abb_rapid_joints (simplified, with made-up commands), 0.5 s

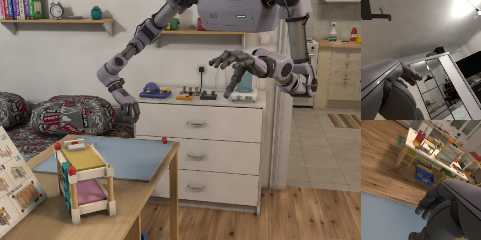R joints -30 56 110 89 -69 -92, 226 -395 193, -1 0 -100, -10 100 0, 31, tips 15 23 125, 23 70 125, 5 70 125, -11 40 66, -27 38 59. L joints -17 6 136 22 -26 -4, 476 232 478, 80 -27 -54, -56 -1 -83, 96, tips 15 12 123, 26 -105 124, 5 -106 125, -16 -106 122, -40 -102 103. Torso joints 659. Base. Camera 1386 816 679, -75 -60 -28, -62 78 0
T_ROB_R: MoveAbsJ [-30.5,56.4,109.6,88.7,-68.7,-92.3], v10, fine, tool0;
T_ROB_R: g_MoveTo 31.4;
T_ROB_R: Set_thumb [14.8,23.2,124.6];
T_ROB_R: Set_index [22.5,69.6,125.2];
T_ROB_R: Set_middle [5.0,69.5,125.4];
T_ROB_R: Set_ring [-11.3,39.8,65.9];
T_ROB_R: Set_little [-27.1,37.9,59.3];
T_ROB_L: MoveAbsJ [-17.2,6.5,136.5,22.4,-26.1,-3.9], v10, fine, tool0;
T_ROB_L: g_MoveTo 96.0;
T_ROB_L: Set_thumb [15.0,12.0,123.1];
T_ROB_L: Set_index [25.9,-105.5,124.4];
T_ROB_L: Set_middle [5.0,-106.2,125.3];
T_ROB_L: Set_ring [-16.1,-106.3,121.7];
T_ROB_L: Set_little [-39.7,-102.0,103.2];
Set_torso [658.9];
Set_base [0.0,0.0,0.0];

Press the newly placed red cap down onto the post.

T_ROB_R: MoveAbsJ [-13.5,48.9,105.7,81.4,-71.5,-69.5], v300, fine, tool0;
T_ROB_R: g_MoveTo 31.1;
T_ROB_R: Set_thumb [14.8,23.4,124.6];
T_ROB_R: Set_index [22.3,69.6,125.2];
T_ROB_R: Set_ring [-11.3,39.8,66.0];
T_ROB_R: Set_little [-27.2,37.7,59.1];
T_ROB_L: MoveAbsJ [-17.2,6.6,136.5,22.4,-26.1,-3.8], v10, fine, tool0;
Set_base [0.1,0.0,0.0];
